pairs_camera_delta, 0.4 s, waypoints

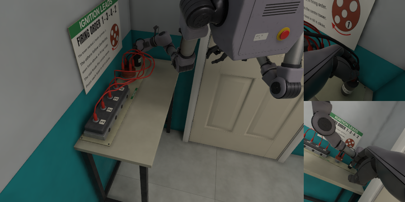R 342 -243 1207, -63 51 59, -72 -66 -21, 28, tips 14 25 124, 22 69 125, 5 68 126, -11 40 66, -27 38 60. L -100 -373 1405, -42 -6 91, 86 -34 38, 9, tips 14 -35 124, 22 -60 125, 5 -58 125, -12 -43 56, -28 -40 51. Base. Camera 1647, 1 -74 -68

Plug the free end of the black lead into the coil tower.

R: position x=+0 y=+0 z=+0 rotation rx=-0.7 ry=+0.3 rz=-0.4 grip=+1 thumb thumb_x=+0 thumb_y=+0 thumb_z=+0 index index_x=+0 index_y=+0 index_z=+0 middle middle_x=+0 middle_y=+0 middle_z=+0 ring ring_x=+0 ring_y=+0 ring_z=+0 little little_x=+0 little_y=+0 little_z=-1 | L: position x=-1 y=+2 z=+5 rotation rx=+0.0 ry=+0.0 rz=+0.1 grip=-9 thumb thumb_x=+8 thumb_y=-37 thumb_z=-19 index index_x=-2 index_y=+23 index_z=-11 middle middle_x=+0 middle_y=+20 middle_z=-12 ring ring_x=+0 ring_y=+0 ring_z=+0 little little_x=+0 little_y=+1 little_z=+0 | base forward=+0 left=+0 turn_left=+0.0
